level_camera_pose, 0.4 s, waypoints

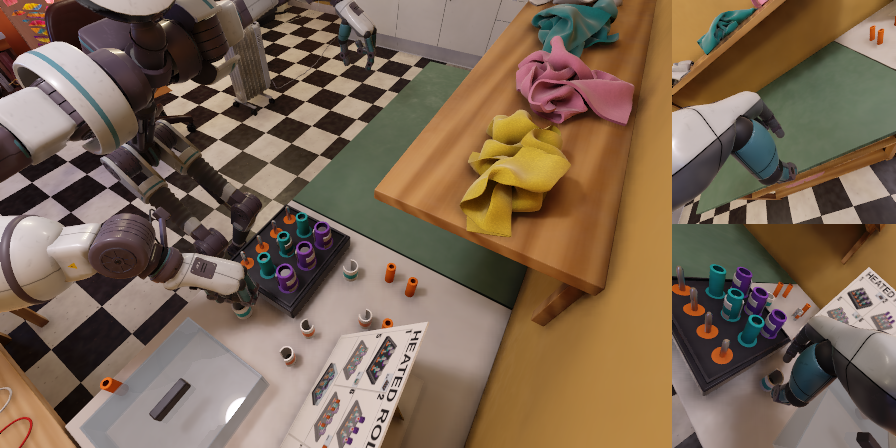R -242 643 312, 1 100 0, 100 -1 -9, 30, tips 21 23 154, 22 93 155, 9 54 93. L 52 482 1038, 0 100 0, -87 0 50, 34, tips 21 -21 153, 21 -95 155, 9 -54 93. Base. Camera 722, -3 78 62, 100 3 0
R439661328501600500600499491030t500500500i500500500m500500500 L513621509500600500413500550034t500500500i500500500m500500500 B500500500

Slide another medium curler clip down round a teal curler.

R439662328500600500600500491030t499500500 L513621509500600501413500550034i500499500
